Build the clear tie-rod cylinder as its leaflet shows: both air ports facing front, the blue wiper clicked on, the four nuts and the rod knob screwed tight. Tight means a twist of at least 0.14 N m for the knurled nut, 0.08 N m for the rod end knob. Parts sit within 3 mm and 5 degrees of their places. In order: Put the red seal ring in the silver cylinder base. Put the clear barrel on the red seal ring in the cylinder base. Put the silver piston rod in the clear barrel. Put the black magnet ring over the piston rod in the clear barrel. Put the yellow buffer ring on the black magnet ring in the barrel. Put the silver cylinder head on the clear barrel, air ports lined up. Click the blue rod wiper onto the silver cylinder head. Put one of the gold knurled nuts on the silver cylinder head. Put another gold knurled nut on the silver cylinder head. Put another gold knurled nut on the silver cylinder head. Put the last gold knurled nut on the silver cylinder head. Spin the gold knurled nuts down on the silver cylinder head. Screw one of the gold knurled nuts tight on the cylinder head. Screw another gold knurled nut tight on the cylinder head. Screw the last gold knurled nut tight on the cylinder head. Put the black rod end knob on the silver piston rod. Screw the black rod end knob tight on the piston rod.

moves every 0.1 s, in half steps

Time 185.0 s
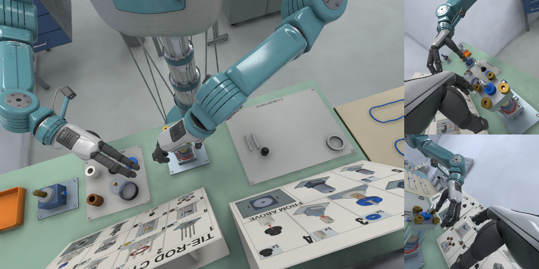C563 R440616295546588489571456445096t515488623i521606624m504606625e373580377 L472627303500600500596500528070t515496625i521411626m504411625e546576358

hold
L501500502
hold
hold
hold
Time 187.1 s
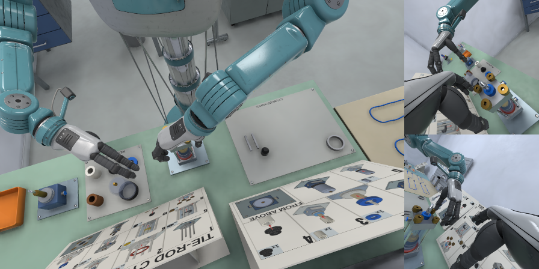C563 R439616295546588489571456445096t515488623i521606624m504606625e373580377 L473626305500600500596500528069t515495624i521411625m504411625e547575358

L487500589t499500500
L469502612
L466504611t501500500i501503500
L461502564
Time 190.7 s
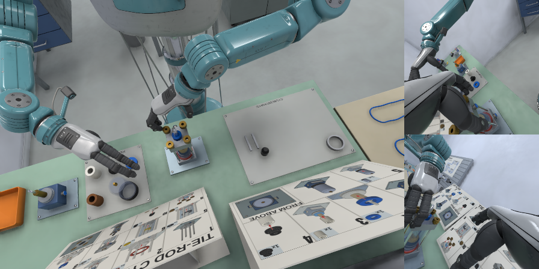C563 R440616295546588489571456445096t515488623i521606624m504606625e373580377 L465627326500600500596500528070t515496624i521411625m504410625e552580366

L474500448
L504502406
L526500386
L536496379t490496501
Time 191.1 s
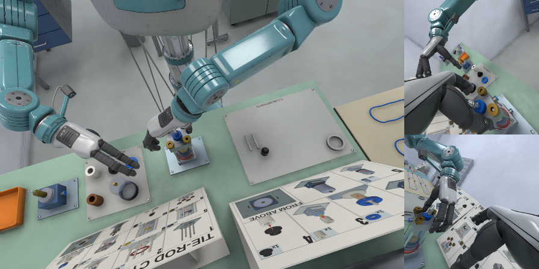C563 R440616296546588489571456445096t515488623i521606624m504606625e373580377 L466627309500600500596500528073t522499624i521411625m504411625e546578360

L533500428t490495500
L535498471t492494500
L526500503t495497500
L512498505t499500500
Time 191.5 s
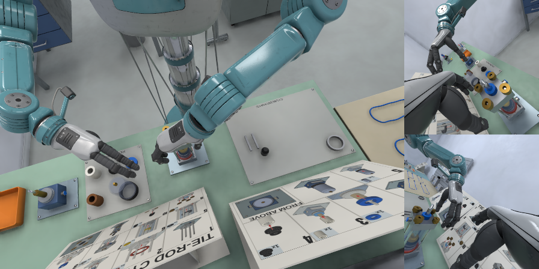C563 R440616295546588489571456445096t515488623i521606624m504606625e373580377 L472627303500600500596500528069t515495624i521411625m504411625e546575357

hold
hold
hold
hold
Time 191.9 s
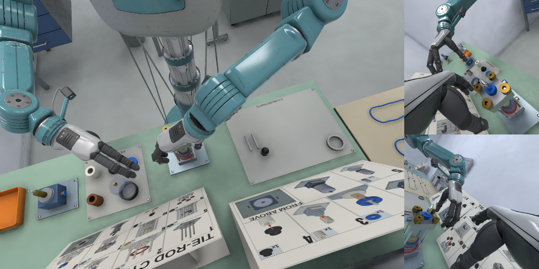C563 R440616295546588489571456445096t515488623i521606624m504606625e373580377 L472627303500600500596500528070t515496624i521411625m504411625e546575358

hold
L501498502
hold
hold
hold
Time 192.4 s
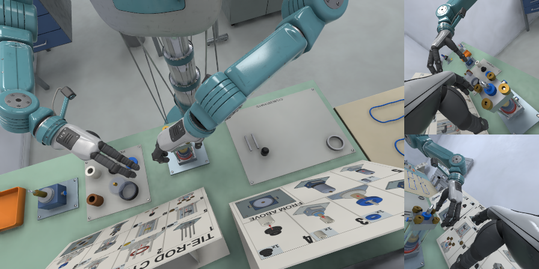C563 R440616295546588489571456445096t515488623i521606624m504606625e373580377 L472627303500600500596500528070t515496624i521411625m504411625e547575358

L500484500t500493500i500506500m500506500
L500468500500496500500t500487500i500512500m500511500
L503464501500480500500t500487500i500513500m500512500
L503472505500462500500t500489500i500512500m500512500
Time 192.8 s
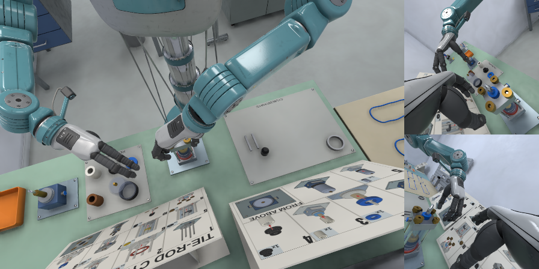C563 R440616295546588489571456445096t515488623i521606624m504606625e373580377 L473622303500600500594500533050t515485624i521421625m504420625e548574358

L503486510500450500500t500490500i500511500m500511500
L504496512500446500500t500492500i500505500m500504500
L503502510500444500500t500498500i500504500m500504500
L504502509500442500500t500498500i500502500m500503500
